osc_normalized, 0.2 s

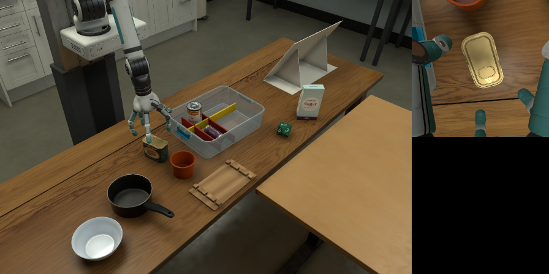R 547 -102 138, 19 0 -98, -86 -48 -16, 119, tips 0 -68 147, 113 -36 129, 40 55 147, -40 55 147, -111 -36 131. Base. Camera 1452 -767 1011, -52 56 -64, 73 69 1

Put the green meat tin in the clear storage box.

[0.041, -0.004, -0.089, 0.156, 0.150, 0.017, -0.51, 0.000, 0.000, 0.000, 0.000, 0.000, 0.000, 0.000, 0.000, 0.000, 0.000, 0.000, 0.000, 0.000, 0.000, 0.000, 0.000, 0.000, 0.000]
